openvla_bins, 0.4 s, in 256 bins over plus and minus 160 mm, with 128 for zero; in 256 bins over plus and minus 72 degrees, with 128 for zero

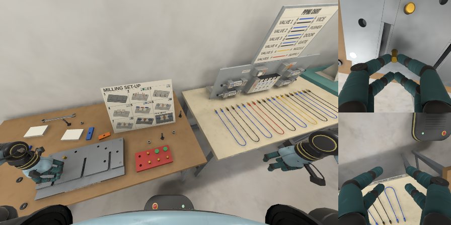R 450 220 478, 0 64 76, -100 0 0, 40, tips 19 -28 131, 19 28 131, -19 28 131, -19 -28 131. L -536 297 537, 7 73 68, 86 -39 33, 7, tips 19 11 131, 19 -12 131, -19 -7 128, -19 6 128. Base. Head 0 50. Camera 669, 0 -65 -76

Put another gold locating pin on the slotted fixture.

128 128 128 128 128 128 91 128 128 128 128 128 128 128 128 128 128 128 128 129 130 132 128 128 128 0 128 128 128 128 128 128 128 128 128 128 128 128 128 128 128 128 128
